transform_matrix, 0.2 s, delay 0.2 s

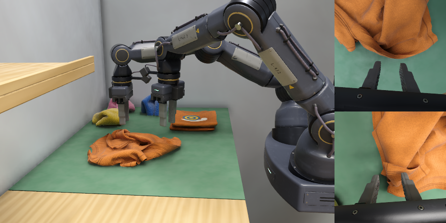R 657 -71 864, 0 0 -100, -1 100 0, 40. L 491 37 892, 5 -3 -100, -50 -87 0, 34. Base. Camera 355 1081 1192, 13 -96 -25, -99 -12 -2
right matrix: -1.000 -0.005 -0.001 0.657 -0.005 1.000 0.001 -0.071 0.001 0.001 -1.000 0.864; gripper: 0.040
left matrix: 0.867 -0.496 0.047 0.491 -0.495 -0.868 -0.032 0.037 0.057 0.005 -0.998 0.892; gripper: 0.034
base: 0.000 0.000 0.000

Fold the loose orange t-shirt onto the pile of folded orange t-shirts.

right matrix: -1.000 -0.005 -0.003 0.657 -0.005 1.000 0.000 -0.075 0.003 0.000 -1.000 0.825
left matrix: 0.867 -0.497 0.047 0.491 -0.496 -0.868 -0.032 0.037 0.057 0.005 -0.998 0.892
